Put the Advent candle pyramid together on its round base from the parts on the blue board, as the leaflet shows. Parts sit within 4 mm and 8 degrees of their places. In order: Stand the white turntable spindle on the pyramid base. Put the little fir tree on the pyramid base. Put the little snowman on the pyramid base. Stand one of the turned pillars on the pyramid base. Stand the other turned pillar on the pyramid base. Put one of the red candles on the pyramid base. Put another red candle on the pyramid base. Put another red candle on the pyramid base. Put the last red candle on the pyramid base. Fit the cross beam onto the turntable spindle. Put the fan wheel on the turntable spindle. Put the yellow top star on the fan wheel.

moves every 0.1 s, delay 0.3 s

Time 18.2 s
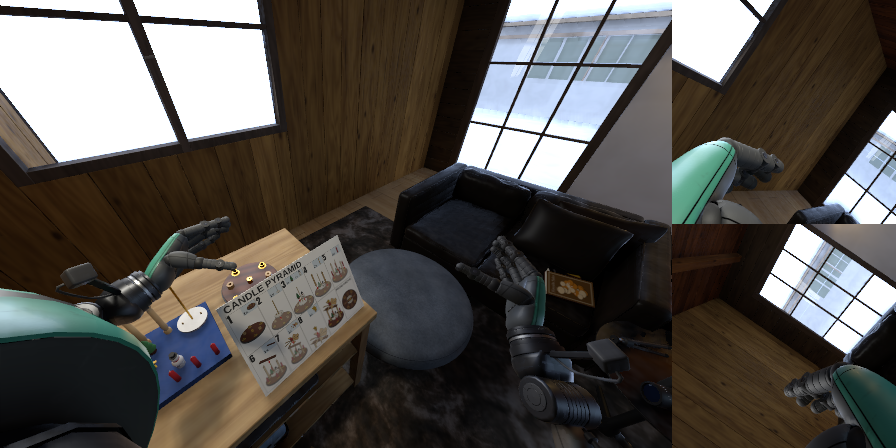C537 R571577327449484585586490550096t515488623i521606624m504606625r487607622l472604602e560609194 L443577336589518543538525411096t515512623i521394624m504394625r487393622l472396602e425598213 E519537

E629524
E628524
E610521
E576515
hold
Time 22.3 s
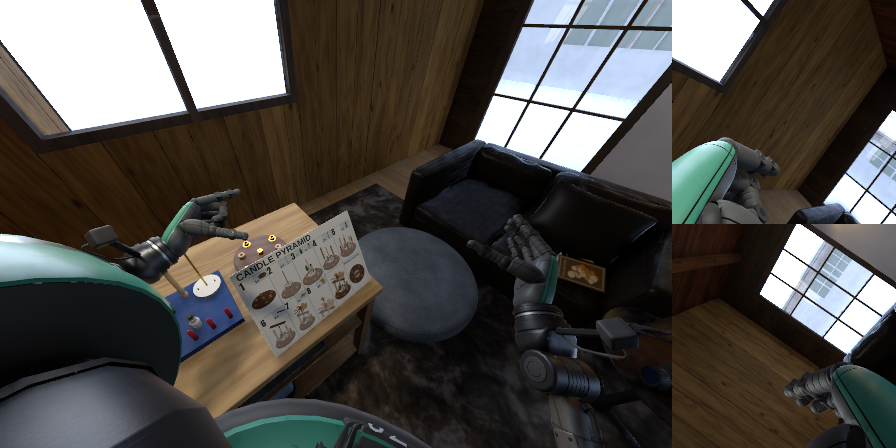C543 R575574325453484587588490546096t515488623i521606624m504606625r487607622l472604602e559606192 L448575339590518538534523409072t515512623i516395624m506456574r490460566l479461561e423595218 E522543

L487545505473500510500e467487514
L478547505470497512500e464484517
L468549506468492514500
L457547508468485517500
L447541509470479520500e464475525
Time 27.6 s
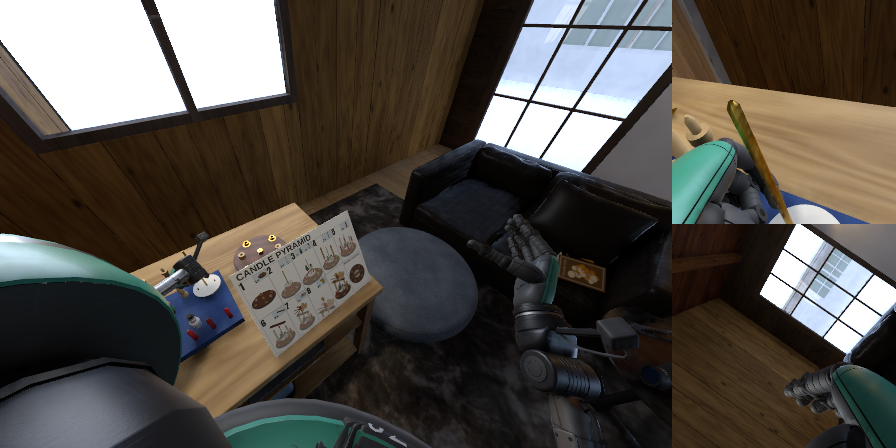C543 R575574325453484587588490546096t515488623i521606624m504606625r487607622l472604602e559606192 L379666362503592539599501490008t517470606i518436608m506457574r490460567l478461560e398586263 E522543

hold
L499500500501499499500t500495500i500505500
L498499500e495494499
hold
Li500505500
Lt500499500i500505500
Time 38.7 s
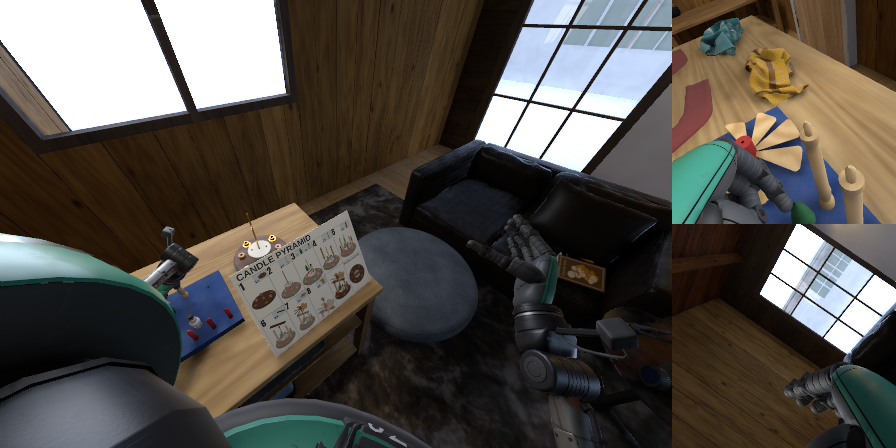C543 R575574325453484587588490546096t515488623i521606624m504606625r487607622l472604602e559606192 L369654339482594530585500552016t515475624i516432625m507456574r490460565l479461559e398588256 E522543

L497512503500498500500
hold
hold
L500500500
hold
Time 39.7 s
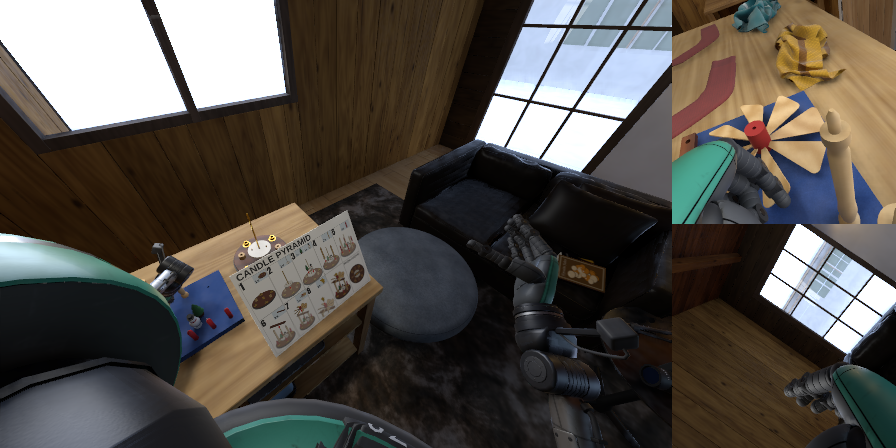C543 R575574325453484587588490546096t515488623i521606624m504606625r487607622l472604602e559606192 L361666335478594526576500565019t515477624i515429625m507456574r490460566l479461559e402591260 E522543

L505490500499507500500
L511487499498512499500
L517489498497515499500
L521491497496516499500
L523494498496517499500
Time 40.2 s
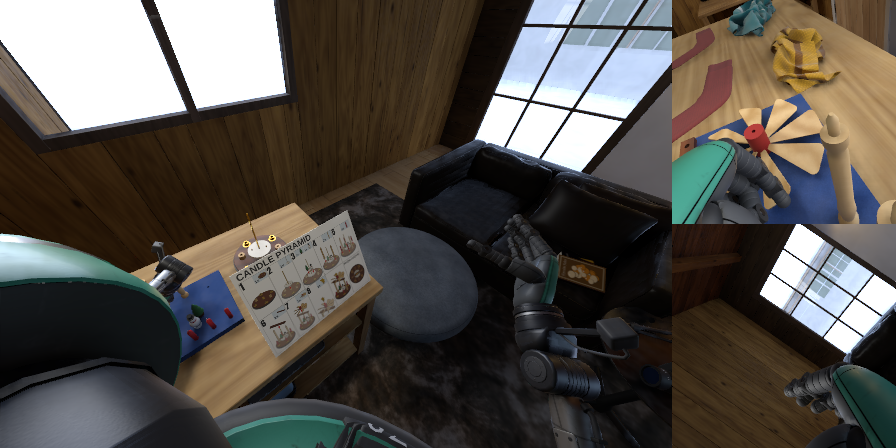C543 R575574325453484587588490546096t515488623i521606624m504606625r487607622l472604602e559606192 L362663335479594527579500562019t515477624i515429625m507456574r490460566l479461559e400590258 E522543

L524498498497517499500
L524500498497517498500e490489489
L523503499497517498500
L522505500497517499500
L518510501497515499500
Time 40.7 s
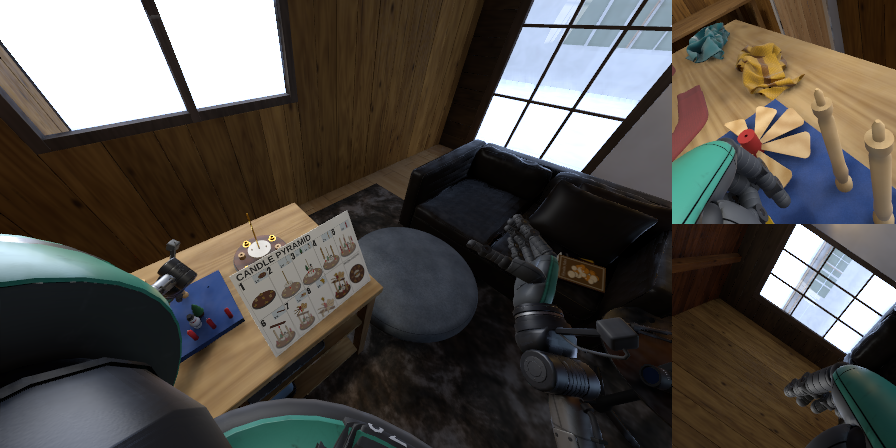C543 R575574325453484587588490546096t515488623i521606624m504606625r487607622l472604602e559606192 L373659333488596525593502537019t515477624i515429625m507456574r490460566l479461559e396586250 E522543

L514513501497513499500
L508514502498509499500
L503514503
L500510502
hold
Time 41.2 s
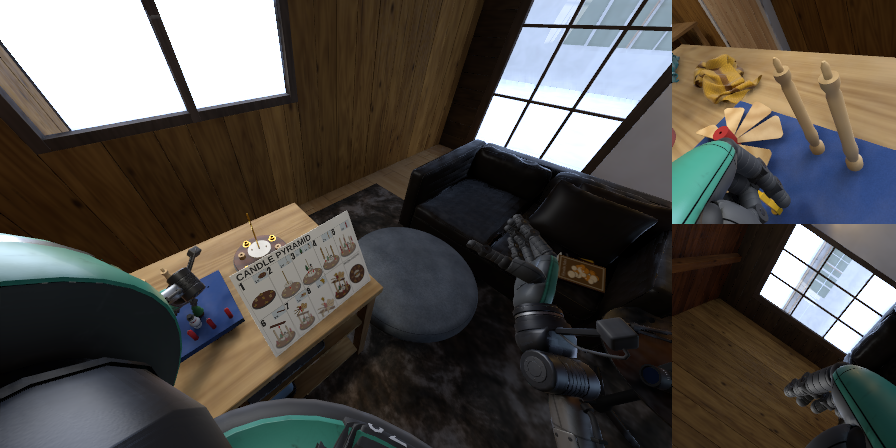C543 R575574325453484587588490546096t515488623i521606624m504606625r487607622l472604602e559606192 L384663333498598521600501508019t515477624i515429625m507456574r490460566l479461559e394584248 E522543

L500501500
L500501500500501500500
hold
L500501501500500500500
hold
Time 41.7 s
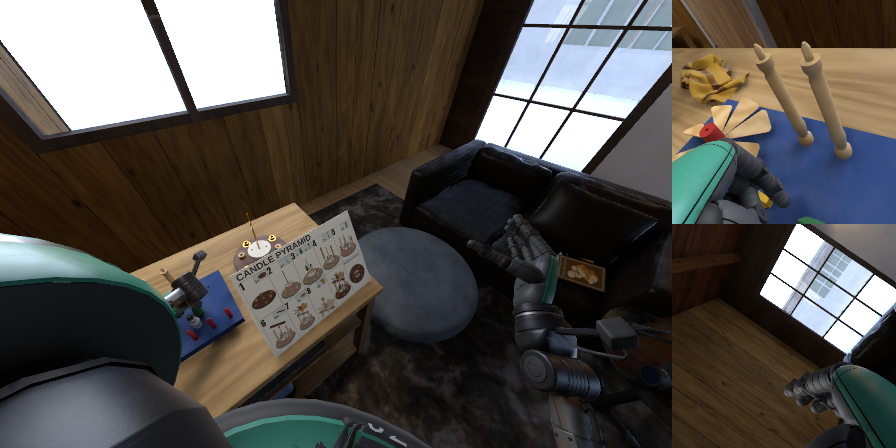C543 R575574325453484587588490546096t515488623i521606624m504606625r487607622l472604602e559606192 L385666334498598521600500506019t515477624i515429625m507456574r490460566l479461559e395585249 E522543

L500502501
L500507502
L500512504
L500514504e502502506
L500513503t500497500i500503500
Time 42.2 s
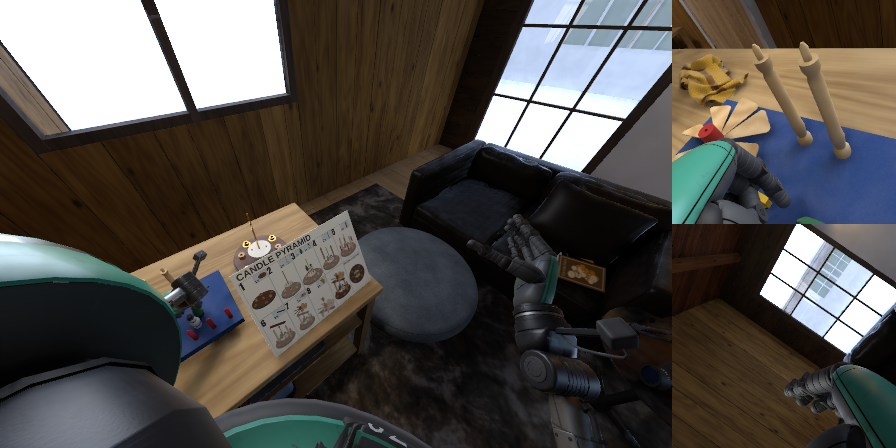C543 R575574325453484587588490546096t515488623i521606624m504606625r487607622l472604602e559606192 L385667334498598521600501505019t515477624i515429625m507456574r490460566l479461559e395585250 E522543

L500509502t500495500i500505500
L500505501500499499500i500505500
Lt500496500i500505500
L500502500500500500500t500496500i500505500
Li500505500
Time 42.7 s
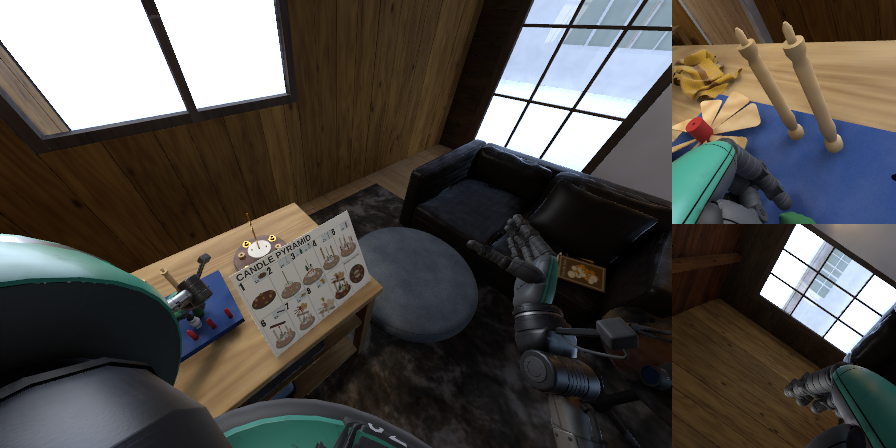C543 R575574325453484587588490546096t515488623i521606624m504606625r487607622l472604602e559606192 L385671336498598521600500505015t515474624i515432625m507456574r490460566l479461559e397587252 E522543

Lt500497500i501506500
L500501500t500496500i501506500
Lt500499500i500502500
Lt500496499i500504498m500500499r500500499
Lt501492498i501508497m500500497r500500497l500500498
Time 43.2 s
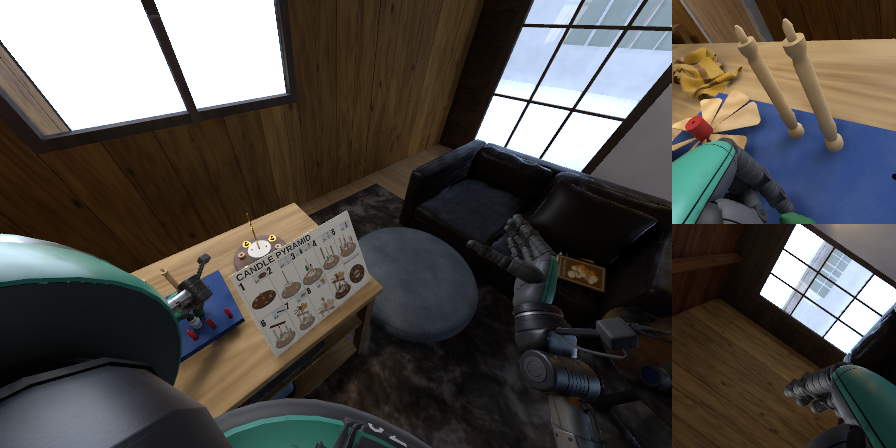C543 R575574325453484587588490546096t515488623i521606624m504606625r487607622l472604602e559606192 L385672336499598521600500506007t515470624i516439626m507456574r490460566l479461559e397587252 E522543

L500500501t501489497i502511496l500500497
L498493503m500500497r500500497
L496484508500501500500t501489497i502511497m500500497r500500497l501499497
L493477521500503500500m500500497r500500497
L492475534500505500500m500500497r500500497l501499498
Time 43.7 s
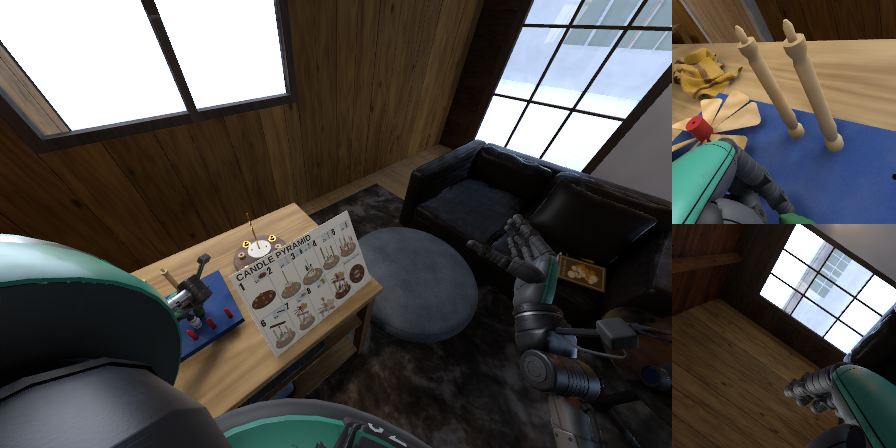C543 R575574325453484587588490546096t515488623i521606624m504606625r487607622l472604602e559606192 L384670336499598521600500506004t515468624i516441625m507456571r490460563l479461557e397587252 E522543

L497475544500506500500m500500497r500500497l500500498e495491528
L504478548500508500500e499493532
L512482549500509500500m500500497r500499497l500500498e505497533
L517486548500510500500e510501533
L522490548500510500500m500500497l500499498e514502533
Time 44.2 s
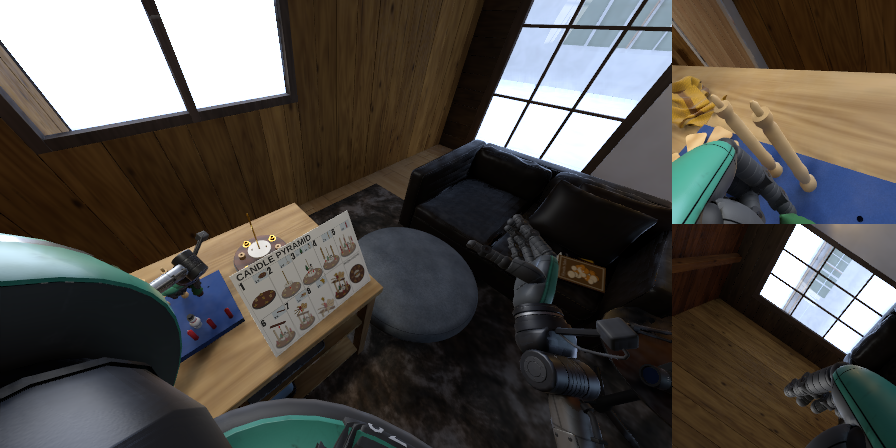C543 R575574325453484587588490546096t515488623i521606624m504606625r487607622l472604602e559606193 L382659351500598521600500498004t515468624i516442626m507456567r490460559l479460554e394584259 E522543

L525493547501510500500
L528496546501510500500t502488496m500499498r500499499l500499499
L530498545501511500500
L531501544500512500500
L532505542500512500500t502490497r499498499
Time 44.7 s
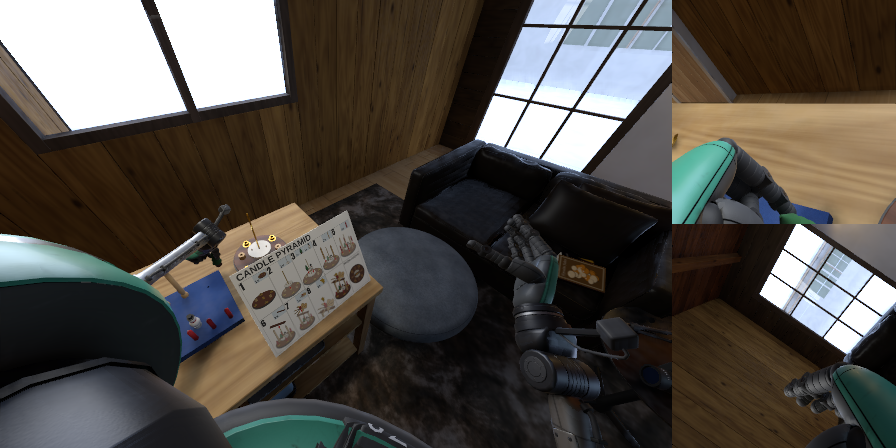C543 R575574325453484587588490546096t515488623i521606624m504606625r487607622l472604602e559606192 L392652376504598521598500481004t515468624i516442626m507456564r490459557l478459551e401585277 E522543

L530510537501511500500
L526513530501510500500
L517516519501507500500
L508516509501504501500
L502512502
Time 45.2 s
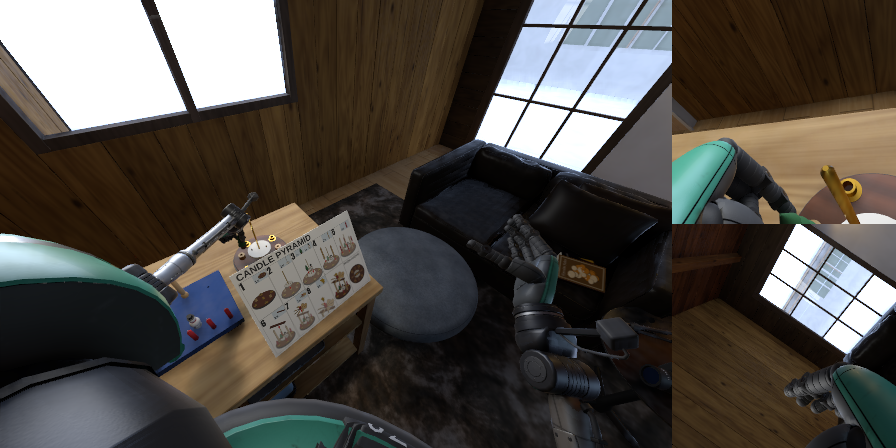C543 R575574325453484587588490546096t515488623i521606624m504606625r487607622l472604602e558606192 L407654397508598519592500462005t516468624i516441626m507455563r490457556l478459551e416586294 E522543

L500506500500501500500
hold
hold
L500504500502500501500
L500506501502500503500
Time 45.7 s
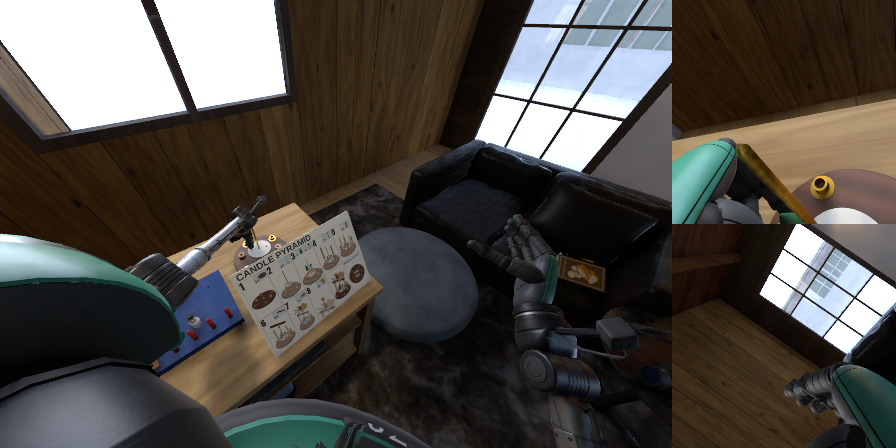C543 R575574325453484587588490546096t515488623i521606624m504606625r487607622l472604602e559606192 L411659400508598519590501456005t516468624i516441626m507455563r490457556l478459551e424586299 E522543

L501508501502500504500
L501507501502500504500
hold
hold
hold
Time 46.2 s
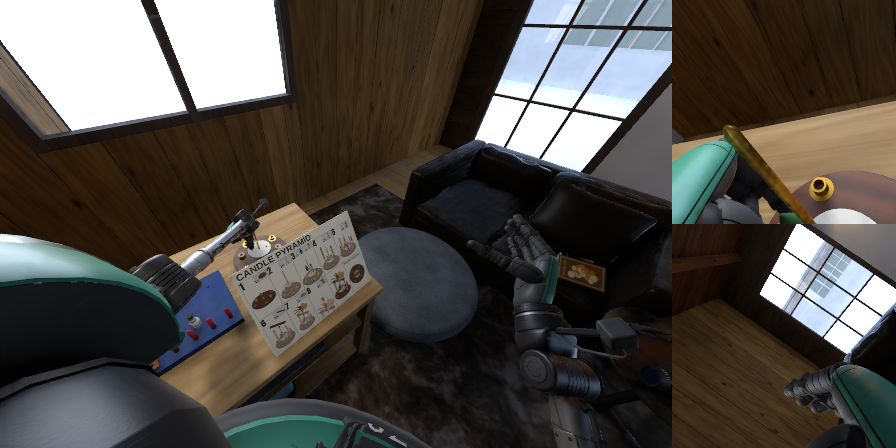C543 R575574325453484587588490546096t515488623i521606624m504606625r487607622l472604602e559606192 L411661401505598521590505456005t516468624i516441626m507455563r490457556l478459551e425586299 E522543

L499502501
L499504501
L499505501
L500505500
hold
L500503500
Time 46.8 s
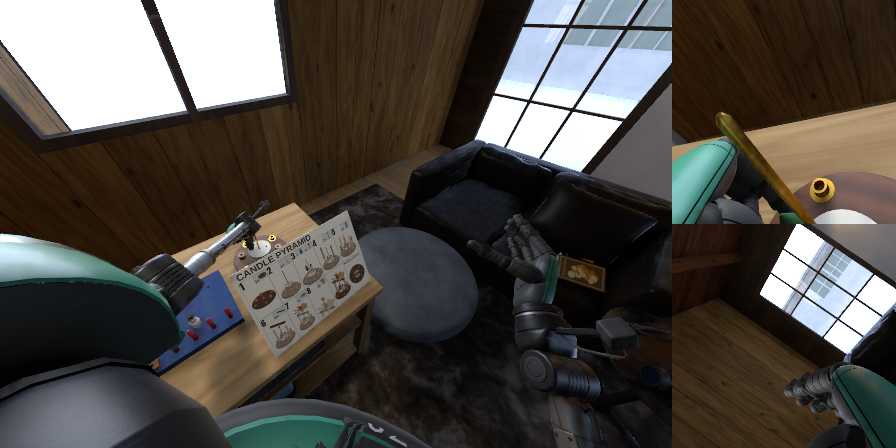C543 R575574325453484587588490546096t515488623i521606624m504606625r487607622l472604602e559606192 L410662401503597522590507456005t516468624i516441626m507455563r490457556l478459551e426586300 E522543

L499504500
L500505501
L500506501
L500506501
L500505500
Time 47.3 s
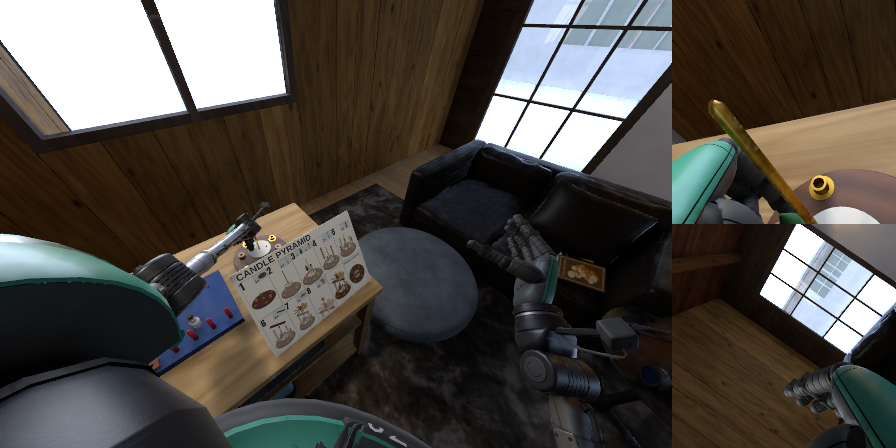C543 R575574325453484587588490546096t515488623i521606624m504606625r487607622l472604602e559606192 L410664401503598522590507456005t516468624i516441626m507455563r490457556l478459551e427586300 E522543

hold
hold
L500501501
hold
hold
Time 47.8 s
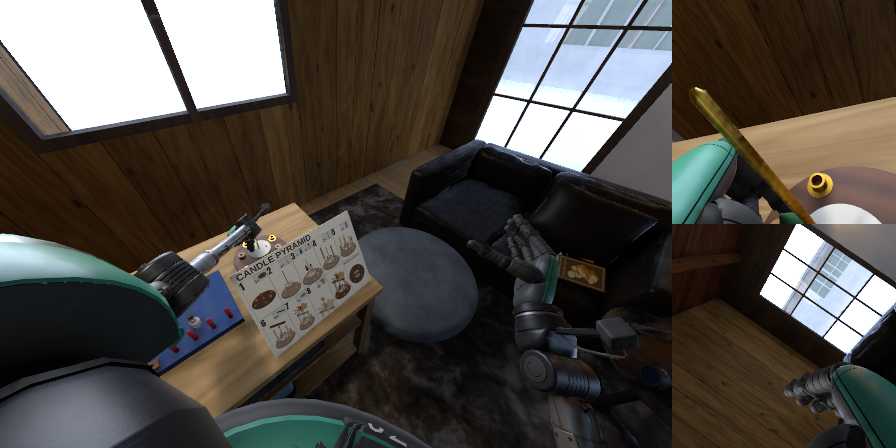C543 R575574325453484587588490546096t515488623i521606624m504606625r487607622l472604602e559606192 L410665401503597522590507456005t516468624i516441626m507455563r490457556l478459551e428586301 E522543

hold
hold
hold
L500502501t501495499i500505498
Lt499500500i500501500
